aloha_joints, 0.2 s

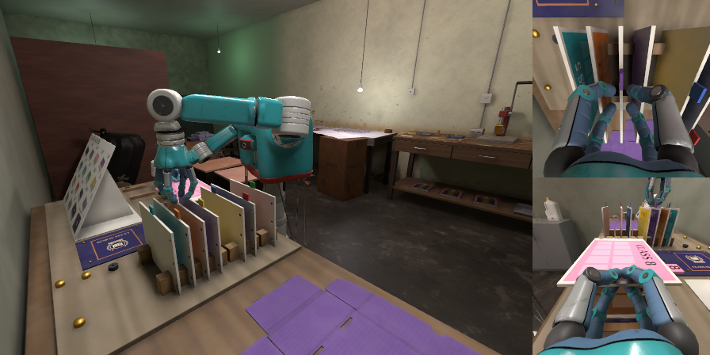R joints 60 11 -48 58 134 -63 47, 458 129 95, -34 94 -6, 69 20 -70, 4, tips 0 -8 121, 8 0 123, 0 10 122, -10 0 122. L joints 80 90 -69 82 -78 96 -103, 459 527 183, 0 0 -100, -41 -91 0, 24, tips 0 19 123, 19 0 123, 0 -19 123, -19 0 123. Torso joints 405. Base. Camera 452 1148 410, -32 -90 -30, -94 34 -1
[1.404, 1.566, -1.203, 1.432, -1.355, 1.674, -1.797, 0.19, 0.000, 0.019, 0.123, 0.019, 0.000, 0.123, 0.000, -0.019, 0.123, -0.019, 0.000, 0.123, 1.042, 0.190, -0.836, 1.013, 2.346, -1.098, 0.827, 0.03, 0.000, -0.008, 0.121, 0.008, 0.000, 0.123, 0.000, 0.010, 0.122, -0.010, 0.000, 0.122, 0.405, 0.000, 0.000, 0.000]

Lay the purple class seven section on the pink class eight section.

[1.371, 1.569, -1.209, 1.451, -1.358, 1.634, -1.792, 0.19, 0.000, 0.019, 0.123, 0.020, 0.000, 0.123, 0.000, -0.019, 0.124, -0.018, 0.000, 0.123, 1.036, 0.183, -0.835, 1.001, 2.344, -1.104, 0.813, 0.00, 0.000, 0.013, 0.106, -0.025, 0.001, 0.092, 0.001, -0.023, 0.093, 0.021, 0.001, 0.096, 0.405, 0.000, 0.000, 0.000]
